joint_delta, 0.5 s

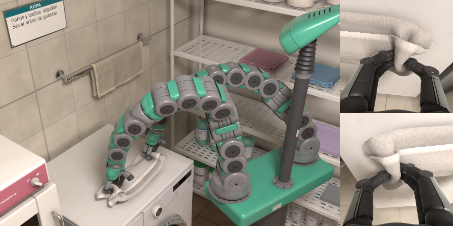R joints -71 15 5 16 -15 20 -44, 385 408 907, 18 13 -98, -40 91 5, 8, tips 0 -16 145, 12 9 146, -12 7 147. L joints 63 6 10 29 -13 13 -126, 281 645 906, 21 4 -98, -40 92 -4, 9, tips 0 19 144, 12 -9 146, -12 -6 147. Camera -899 1138 2051, 71 -46 -53, -55 -84 0

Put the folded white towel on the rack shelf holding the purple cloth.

R494492495474514543480492t500522489i500484492m500480489 L482481494479531545498491t500480491i500517492m500520490
